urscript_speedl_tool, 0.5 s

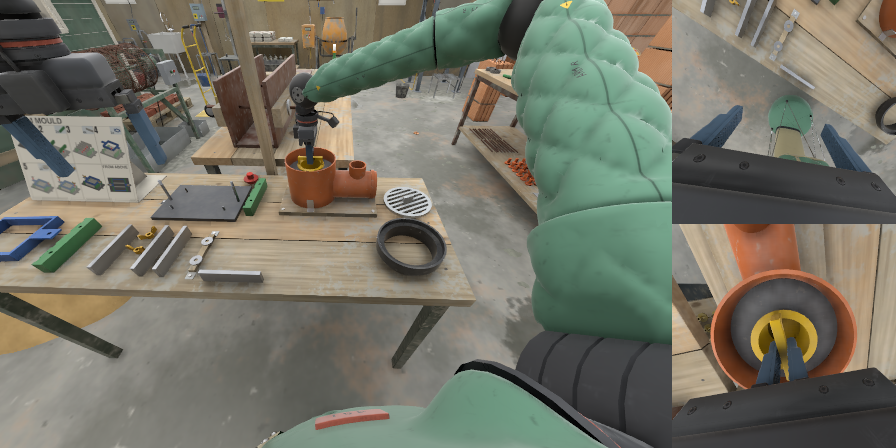R -87 382 711, 0 100 0, -3 0 -100, 11. L -324 162 296, 0 100 0, 96 0 29, 110. Camera 549, 0 70 72, 100 0 0

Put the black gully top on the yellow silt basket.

speedl(in_tool([0.000, 0.001, -0.022, 0.00, 0.00, 0.00]), a=5) # right
rq_move(190) # right
speedl(in_tool([0.001, 0.000, 0.000, 0.00, 0.00, 0.00]), a=5) # left
rq_move(0) # left
